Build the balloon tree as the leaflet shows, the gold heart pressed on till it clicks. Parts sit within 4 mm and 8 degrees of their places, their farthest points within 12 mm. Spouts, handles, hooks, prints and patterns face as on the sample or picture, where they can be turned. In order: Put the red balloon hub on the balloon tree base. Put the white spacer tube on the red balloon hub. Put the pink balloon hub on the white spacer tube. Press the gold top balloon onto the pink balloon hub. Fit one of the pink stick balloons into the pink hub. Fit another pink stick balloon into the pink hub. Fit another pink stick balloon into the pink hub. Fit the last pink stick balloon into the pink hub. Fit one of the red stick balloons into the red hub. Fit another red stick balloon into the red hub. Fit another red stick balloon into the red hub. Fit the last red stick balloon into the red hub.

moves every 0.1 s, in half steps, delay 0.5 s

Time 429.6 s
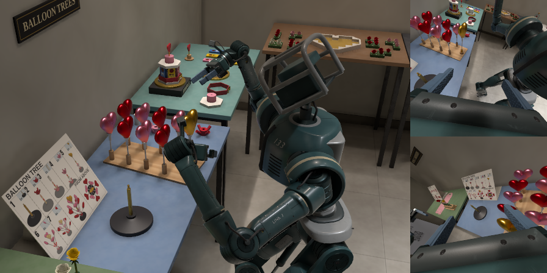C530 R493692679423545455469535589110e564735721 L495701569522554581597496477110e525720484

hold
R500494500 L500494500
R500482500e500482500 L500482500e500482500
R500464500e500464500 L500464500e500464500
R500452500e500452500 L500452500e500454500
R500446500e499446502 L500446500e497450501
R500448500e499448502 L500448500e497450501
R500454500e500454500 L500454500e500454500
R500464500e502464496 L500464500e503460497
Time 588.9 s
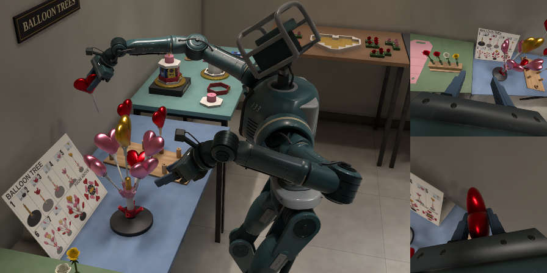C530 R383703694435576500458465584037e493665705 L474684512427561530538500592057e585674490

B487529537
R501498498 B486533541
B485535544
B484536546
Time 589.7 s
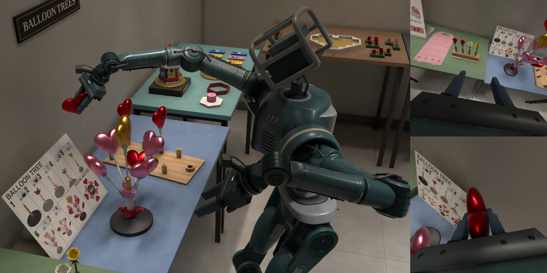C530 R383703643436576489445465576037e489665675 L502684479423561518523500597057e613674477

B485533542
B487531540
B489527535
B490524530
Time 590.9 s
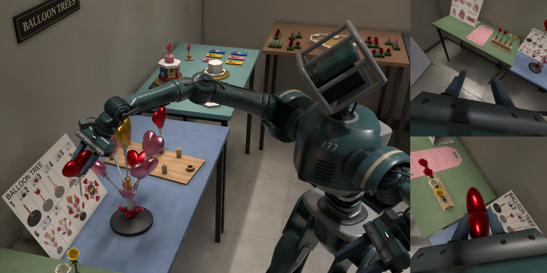C530 R407702545443576469424464554037e498665608 L574684428421561492490500599057e681674463

hold
hold
R502508501502504501500
R506516501505510504500
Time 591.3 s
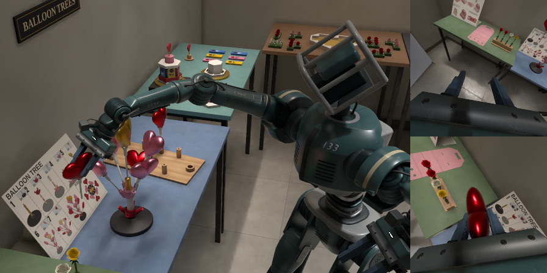C530 R407703544443576468423465554037e498665606 L575684428422561492489500599057e683674463

R512524503508518508500e503492508
R515532505510524511500e502494505
R519540506512528512500e502494495
R522544505514530513500e503498484
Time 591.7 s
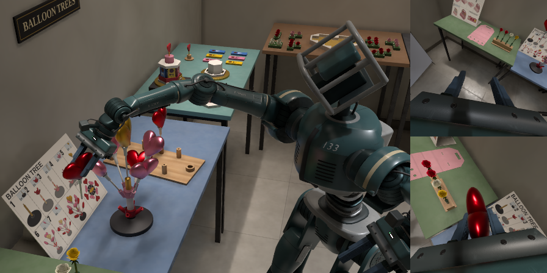C530 R407703544443576468423465554037e498665606 L575684428422561492489500599057e683674463

R522546505513532515500e501506474
R522548505513532515500e499516469
R523548508513532515500e495526467
R523548508513532515500e493538466
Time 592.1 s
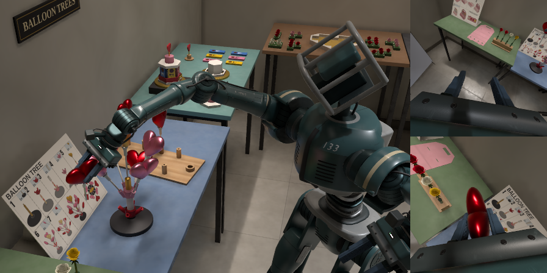C530 R410709545435574482434457561037e499664607 L575684428422561492489500599057e683674463

R523554508513532515500e493550462
R524558511512534512500e496558461
R524562511512532512500e497564453
R524564511514532513500e507564450
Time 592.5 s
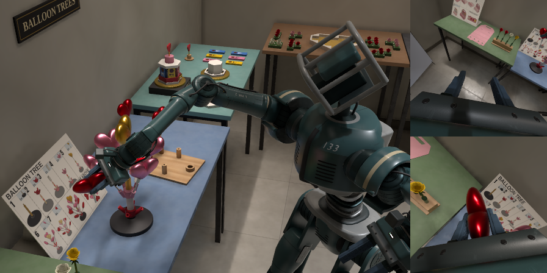C530 R415719546426567505454445569037e499665603 L575684428422561492489500599057e683674463

R525570513513532515500e508576447
R524568515513530515500e514576449
R522566521510526511500
R517558525509520509500
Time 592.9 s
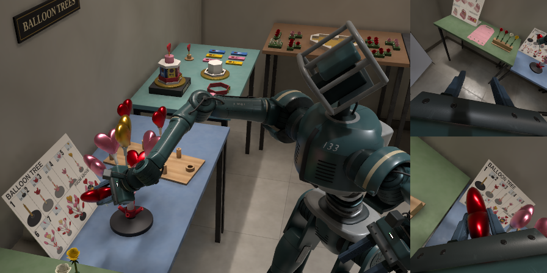C530 R420730548424558528477435572037e498675595 L575684428422561492489500599057e683674463

R510540526505512504500
R503524523
R500510515
R500506509500500500500
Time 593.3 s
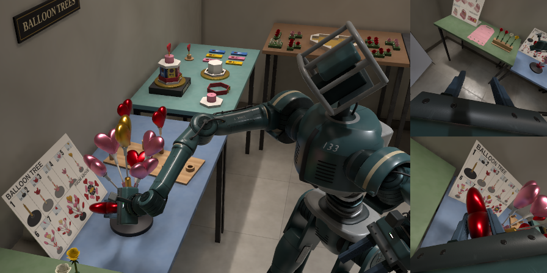C530 R424743550427548548497427569037e500690584 L575684428422561492489500599057e683674463

hold
R499502502
hold
hold
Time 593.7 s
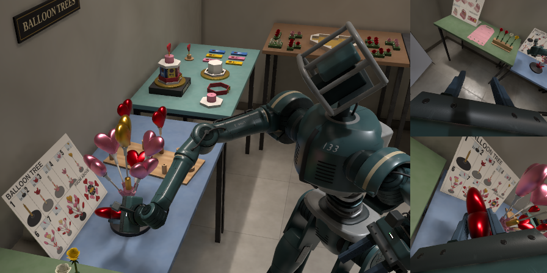C530 R426752556430543557507425566037e501697582 L575684428422561492489500599057e683675463

hold
R501506507
R502514514
R503518519
R500518520
R502520521
R502522521
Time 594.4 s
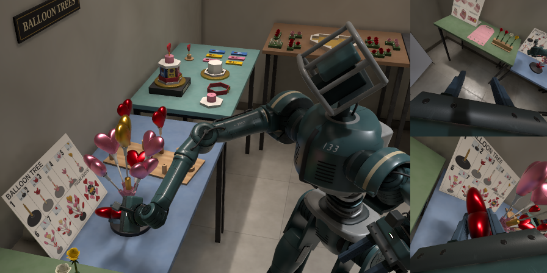C530 R426753557430543557507425566037e500697583 L575684428422561492489500599057e683675463

R501522522
R503518519
R502510510
R500504504500500500500
